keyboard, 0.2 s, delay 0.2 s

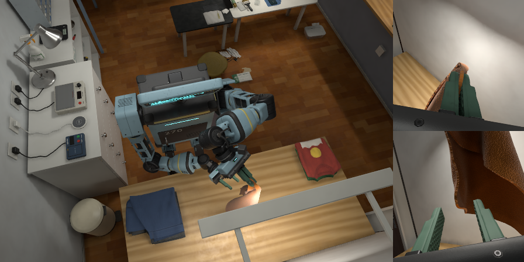R 179 1317 344, 67 -32 -67, -70 1 -71, 43. L 185 898 240, 66 47 -58, -66 0 -75, 3. Base. Camera 2414, 0 90 44, 100 1 0

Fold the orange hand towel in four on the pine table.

R> d4 r2 s3 L> x2
